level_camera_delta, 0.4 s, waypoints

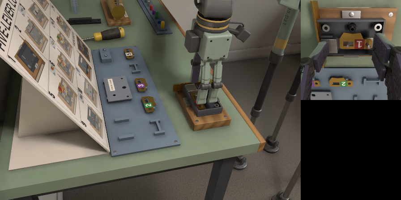R 125 399 543, -1 100 0, 23 1 -97, 66. Camera 467, 2 63 77, 100 -3 0

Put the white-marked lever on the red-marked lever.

R416490619493498536501
